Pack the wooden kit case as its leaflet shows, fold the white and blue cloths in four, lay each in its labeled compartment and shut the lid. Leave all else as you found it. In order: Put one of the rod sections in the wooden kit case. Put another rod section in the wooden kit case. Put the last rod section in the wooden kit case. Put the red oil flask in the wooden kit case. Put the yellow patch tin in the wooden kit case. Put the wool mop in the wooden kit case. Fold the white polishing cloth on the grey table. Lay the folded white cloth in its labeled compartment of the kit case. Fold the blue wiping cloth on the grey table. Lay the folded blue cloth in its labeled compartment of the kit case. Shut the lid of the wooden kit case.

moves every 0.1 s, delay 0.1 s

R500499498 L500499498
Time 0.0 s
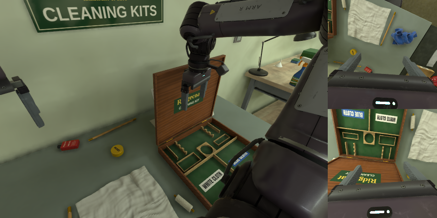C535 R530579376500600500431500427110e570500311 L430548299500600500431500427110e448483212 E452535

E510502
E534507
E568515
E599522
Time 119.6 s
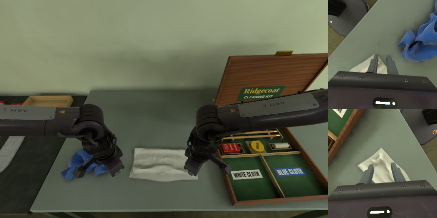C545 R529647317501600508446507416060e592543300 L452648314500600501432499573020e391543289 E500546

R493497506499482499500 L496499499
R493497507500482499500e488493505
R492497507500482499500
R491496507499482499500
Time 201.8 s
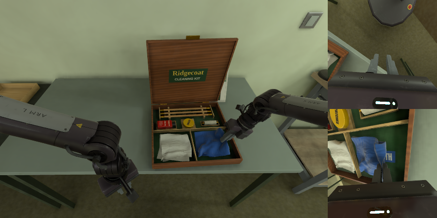C545 R573661353455589498589545503003e607555288 L466648298500600500419500442020e404537300 E500546

R510509499500500506500
R505504499
hold
hold
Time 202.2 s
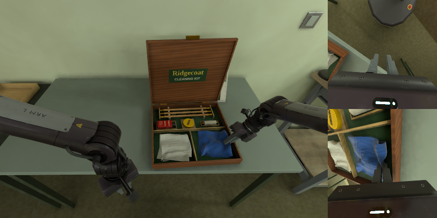C545 R576664353450587498587550503003e607558288 L466648298500600500419500442020e404537300 E500546

hold
hold
R498499499
R497498499
R497498499
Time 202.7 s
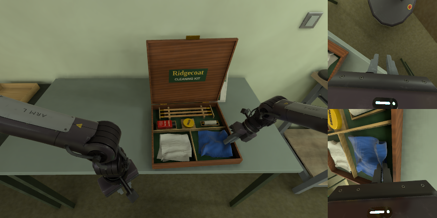C545 R576664353450587498587550503003e607558289 L466648298500600500419500442020e404537300 E500546

hold
R499499499
hold
R499499499500500500517
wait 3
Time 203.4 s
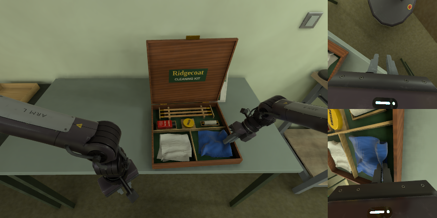C545 R576664353450587498587550503003e607558289 L466648298500600500419500442020e404537300 E500546

hold
hold
R501496498
R506488499
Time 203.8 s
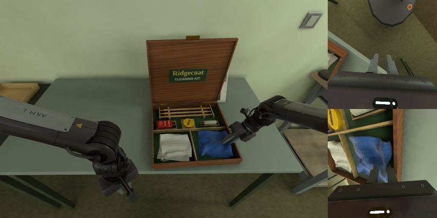C545 R576663353450587498587550503020e607558288 L466648298500600500419500442020e404537300 E500546

R510478499
R512469499
R509463502500502500522
R499459507500506499500
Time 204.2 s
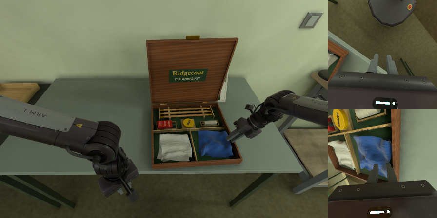C545 R580653354450587498587550503020e610551285 L466648298500600500419500442020e404537300 E500546

R489458513500510497500
R483462518500514496500
R480466521501517496500
R480467522501518496500
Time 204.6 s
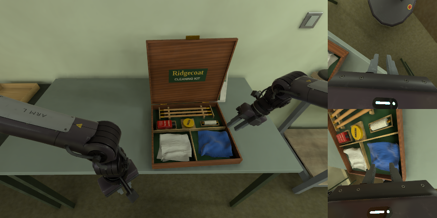C545 R576636361454589507588546488042e612545283 L466648298500600500419500442020e404537300 E500546

R481467522501518497500
R481467522502518498500
R481467522503518498500
R480466522503517498500
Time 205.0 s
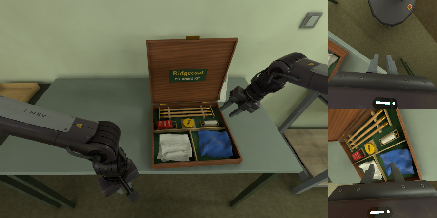C545 R568622371462590521583543464042e611542284 L466648298500600500419500442020e404537300 E500546

R480467521503517499500
R481467521503518500500
R481466522504518501500
R482466522504518501500
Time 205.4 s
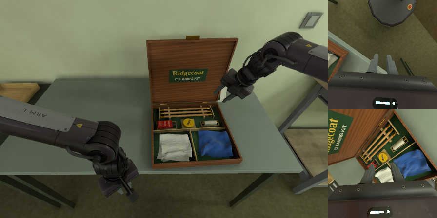C545 R560607381471589535571545445042e607538287 L466648298500600500419500442020e404537300 E500546

R481466522505517502500
R481466522505517503500
R481467521505517503500
R481466521506517503500
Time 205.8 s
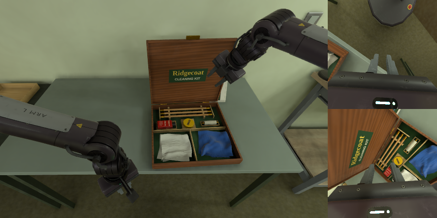C545 R552592392478585548553551432042e600534292 L466648298500600500419500442020e404537300 E500546

R481465522506517504500
R482465521506516505500
R482466521507516505500
R482466521508516505500
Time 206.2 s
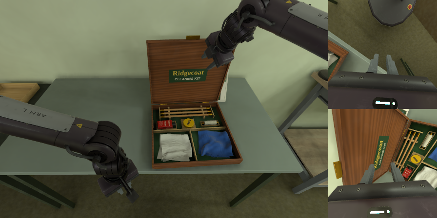C545 R544577402487579560531560427042e590529297 L466648298500600500419500442020e405537300 E500546

R482466520508515506500
R483468519507513506500
R486473516506511505500e471491507
R491481510505508504500
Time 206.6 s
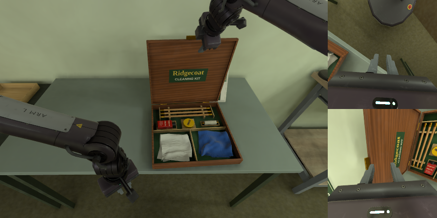C545 R537563411494571570509570429042e579525301 L466648298500600500419500442020e405537299 E500546

R495487505503505502500
R498494502502502501500
hold
hold
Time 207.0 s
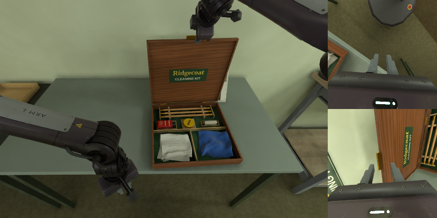C545 R535559414497568573503573432042e577524301 L466648298500600500419500442020e405537299 E500546

hold
hold
hold
R502500497
hold
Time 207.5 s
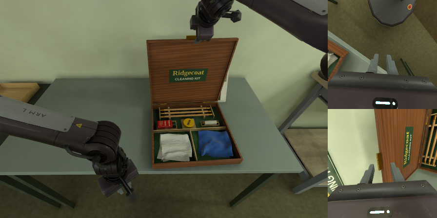C545 R535559414496568573503573432042e577524301 L466648298500600500419500442020e405537299 E500546

hold
hold
hold
R499505505
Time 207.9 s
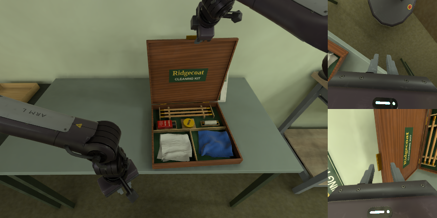C545 R535559414496568573503573432042e577524301 L466648298500600500419500442020e405537299 E500546

R498512512
R498516516
R498516515
R499514503498500500500
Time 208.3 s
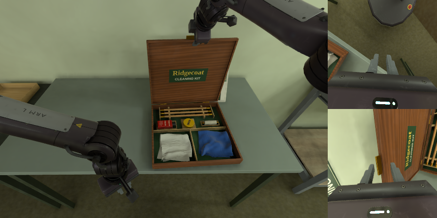C545 R534566421496569573503573432042e571528304 L466648298500600500419500442020e405537299 E500546

R500510488497500499500
R502506468495500499500
R504506452492500500500
R505507447491500500500
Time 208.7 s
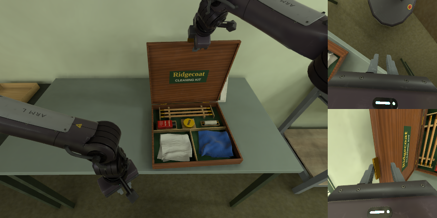C545 R535569410497574568503568427042e579527302 L466648298500600500419500442020e405537300 E500546

R504507448491500500500e524495489
R503511448491500499500
R503513448491500499510e520496489
R503517450491500500500e517490487
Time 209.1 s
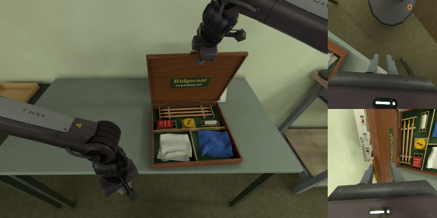C545 R536574388497581558504558419042e590526296 L466648298500600500419500442020e404537299 E500546

R503521451491500500500e514485485
R503525453491500499500e511484485
R503528455491500499500e509486487
R503530459493500500500e511496490
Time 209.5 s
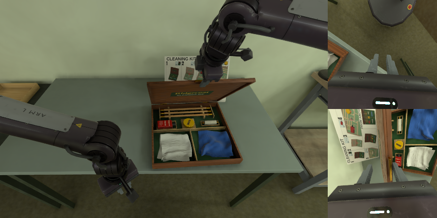C545 R536585368498588547504547412052e596519290 L466648298500600500419500442020e404537300 E500546

R503533461496500500500e513507494
R503535464499500500500e515512495
R503535466502500500500
R502536468503500500500
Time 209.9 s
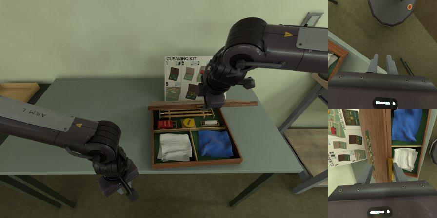C545 R537600353498589546504546411052e602523286 L466648298500600500419500442020e404537300 E500546

R502538470503500500500
R502540473504500500500
R501541475504500500500
R501542477504500501500
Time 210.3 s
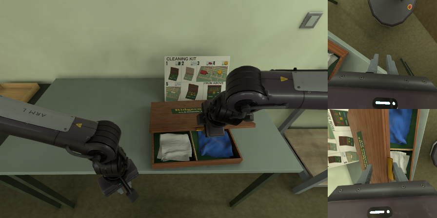C545 R538618341498586551504551414052e606532287 L466648298500600500419500442020e404537300 E500546

R501543480504500501500
R501543483504500500500
R501543485504500500500
R500539489504500500500e498523504
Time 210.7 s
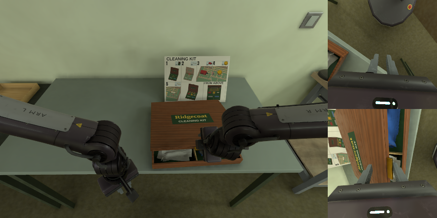C545 R538638333497583556504556417052e607544289 L466648298500600500419500442020e404537300 E500546

R500533492504500500500e500523501
R500525494e505525496
R500519496502500500500e506522495
R500515497e504516496
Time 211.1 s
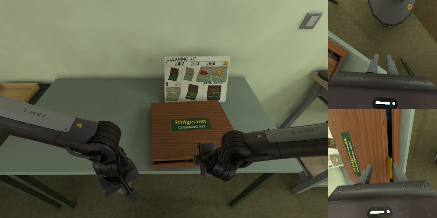C545 R538650331498580559504559420053e608554288 L466648298500600500419500442020e404537300 E500546

R499511498501499501500e504510496
R499507499501499501500
R500505499501500500500
R500504499
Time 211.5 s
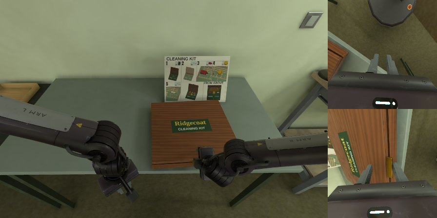C545 R538654330497580560504561420053e609557287 L466648298500600500419500442020e404537300 E500546

R500505500e501507498
R500505500501500500500e503509496
R500504499e502507497
R499504498
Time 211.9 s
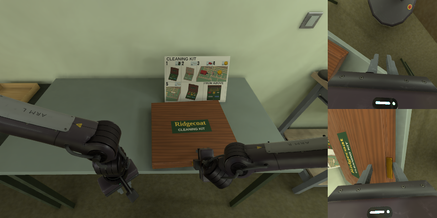C545 R538657331497579561504561421052e610560286 L466648298500600500419500442020e404537300 E500546

R499504499
hold
hold
R500500498
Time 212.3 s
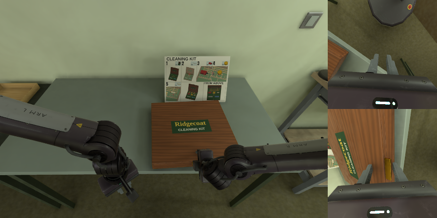C545 R538658330497579561504561421052e610561286 L466648298500600500419500442020e405537300 E500546

hold
R500498498 L500499499500500500540
R500491493 L500499499500500500540
R500483488499500500540 L500500499500500500540
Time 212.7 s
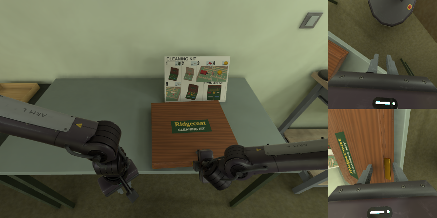C545 R538657329497579561504561421052e610560285 L466648298500600500419500442020e405537300 E500546

R500476486495500500540 L500500499500500500540
R500471488491500500540 L499499499500500500540
R501470491488500499540 L499499499500500500540
R501471495486500498540 L499500499500500500540
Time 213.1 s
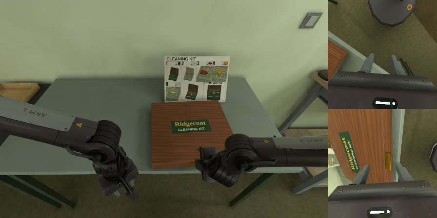C545 R538645325496586551504551414083e612558284 L466648298500600500419500442058e404537300 E500546

R500477497488501498527 L500500499500500500540
R500484497491501499500 L500500499501500500540
R500491498495500500500 L500499499501500500527
L500499498500500500500
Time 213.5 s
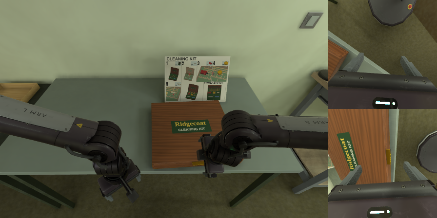C545 R539638323498592539504539408110e611553286 L466648298500600500419500442109e405537300 E500546

R500498499
hold
hold
hold
hold
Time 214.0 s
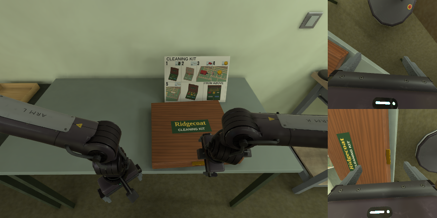C545 R539638324498592539504539408110e610553286 L466648298500600500419500442110e405537300 E500546

R499500500 L499500499
hold
R499499499
L499499499
hold
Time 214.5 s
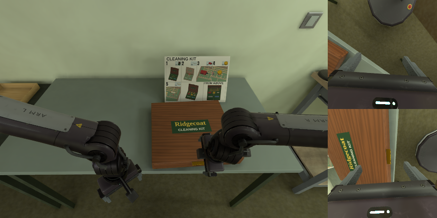C545 R538638324498592539504539408110e610553286 L465648298500600500419500442110e404537300 E500546

hold
hold
hold
hold
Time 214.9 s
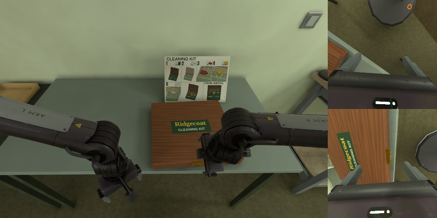C545 R538638324498592539504539408110e610553286 L465648298500600500419500442110e404537300 E500546

hold
hold
hold
hold
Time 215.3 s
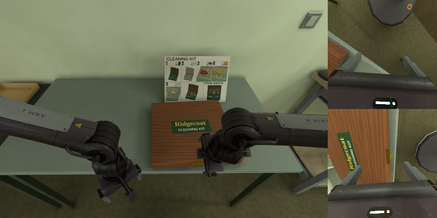C545 R538638324498592539504539408110e610553286 L465648298500600500419500442110e404537300 E500546

done
